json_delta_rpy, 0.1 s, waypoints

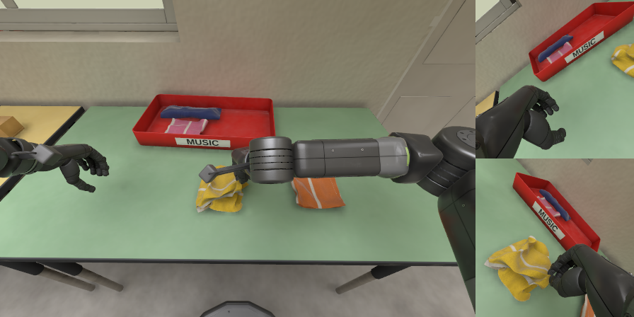R 453 -9 92, 3 1 -100, 97 26 4, 0, tips 14 45 122, 22 56 126, 4 52 124, -13 49 122, -27 51 109. L 430 355 122, -4 -9 -100, -100 9 3, 35, tips 15 -22 124, 21 -71 125, 4 -71 125, -13 -72 122, -28 -74 109. Base. Head 0 40. Camera 139 1 515, 68 0 -73, 0 -100 0

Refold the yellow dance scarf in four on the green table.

{"right": {"position": {"x": 0.0, "y": 20.0, "z": 30.0}, "rotation": {"roll": -0.2, "pitch": -0.2, "yaw": 0.2}, "grip": 0.01, "thumb": {"thumb_x": 2.4, "thumb_y": 8.4, "thumb_z": -3.3}, "index": {"index_x": -0.9, "index_y": -8.3, "index_z": -3.0}, "middle": {"middle_x": 0.1, "middle_y": -1.3, "middle_z": -0.6}, "ring": {"ring_x": 0.0, "ring_y": -0.1, "ring_z": 0.0}, "little": {"little_x": -0.7, "little_y": 1.6, "little_z": 0.0}}, "left": {"position": {"x": -0.6, "y": 0.5, "z": -0.6}, "rotation": {"roll": 0.1, "pitch": 0.0, "yaw": 0.9}, "thumb": {"thumb_x": 0.2, "thumb_y": 0.1, "thumb_z": 0.0}, "index": {"index_x": 0.5, "index_y": 0.2, "index_z": 0.0}, "middle": {"middle_x": 0.0, "middle_y": -0.8, "middle_z": 0.1}, "ring": {"ring_x": -0.1, "ring_y": -0.8, "ring_z": 0.0}, "little": {"little_x": 0.0, "little_y": -0.6, "little_z": 0.0}}, "base": {"forward": 0.7, "left": -0.2, "turn_left": 0.0}, "head": {"pan": 0.7, "tilt": 0.0}}
